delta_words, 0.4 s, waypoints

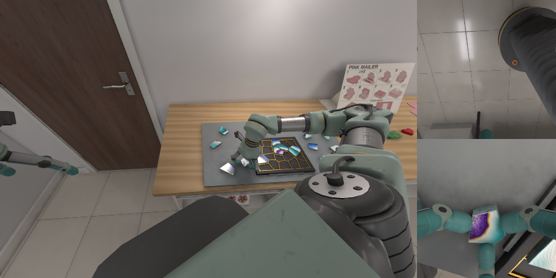R 172 590 375, 0 100 0, 100 0 2, 29, tips 0 -24 132, 20 11 132, -19 11 132. L -380 295 125, 0 100 0, 86 0 52, 142, tips 0 82 147, 71 -41 147, -71 -41 147. Base. Head -31 48. Camera 611, 0 75 67, 100 0 0

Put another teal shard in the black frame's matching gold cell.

R right 26 up 32 away 4 cw 20 close 15t500505498i494496497m506497497 L right 0 B500500500 E501500
